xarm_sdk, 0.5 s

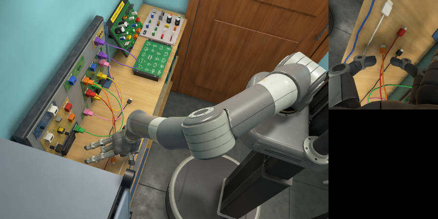R 570 214 851, 32 14 -94, 80 49 35, 32, tips 0 -28 158, 30 125 157, 0 27 160, -30 122 160. Base. Camera 342 651 1946, 8 -56 -83, -95 -31 11
arm.set_servo_cartesian([570.3, 213.6, 850.9, 159.8, 2.7, 120.4])
arm.set_gripper_position(178)
arm.move_thumb(0.0, -28.4, 158.2)
arm.move_index(30.3, 124.8, 156.9)
arm.move_middle(0.0, 26.8, 160.5)
arm.move_ring(-30.3, 121.9, 159.5)
base.move(0.0, 0.0, 0.0)

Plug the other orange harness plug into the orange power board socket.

arm.set_servo_cartesian([580.9, 219.0, 818.2, 165.7, 2.6, 121.6])
arm.move_thumb(0.0, -28.3, 158.1)
arm.move_middle(0.0, 26.9, 160.4)
arm.move_ring(-30.3, 125.1, 156.5)
base.move(0.1, 0.0, 0.0)
